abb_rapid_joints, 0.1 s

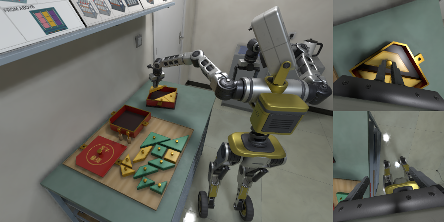R joints 110 5 -77 106 -67 98 -75, 274 52 1153, 0 0 -100, 0 -100 0, 110. L joints 101 20 117 58 73 59 -36, 467 627 967, 20 14 -97, 63 -77 2, 15. Torso joints 457. Base. Camera -727 479 1664, 78 4 -62, 6 -100 2
T_ROB_R: MoveAbsJ [109.7,4.7,-77.3,105.8,-67.0,97.7,-75.2], vmax, fine, tool0;
T_ROB_R: g_MoveTo 110.0;
T_ROB_L: MoveAbsJ [101.5,20.5,117.0,58.0,72.9,59.2,-36.0], vmax, fine, tool0;
T_ROB_L: g_MoveTo 14.7;
Set_torso [457.1];
Set_base [0.0,0.0,0.0];

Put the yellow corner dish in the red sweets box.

T_ROB_L: MoveAbsJ [98.4,21.8,116.5,48.9,72.0,61.3,-28.7], vmax, fine, tool0;
T_ROB_L: g_MoveTo 0.2;
